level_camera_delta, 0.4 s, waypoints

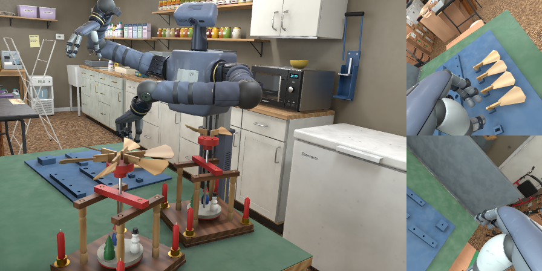R -461 54 1428, 0 100 0, -66 0 -75, 96, tips 15 -12 123, 21 106 124, 4 106 125, -13 107 122, -28 104 102. L -231 339 1193, 1 100 0, 74 0 -67, 19, tips 15 -30 124, 24 -64 125, 7 -64 125, -10 -41 66, -21 -39 59. Base. Camera 466, 1 24 97, 100 -5 0

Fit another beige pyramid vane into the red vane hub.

R501500500 L481563522500509501501t500500500i500501500m500500500l500500500 B500500500
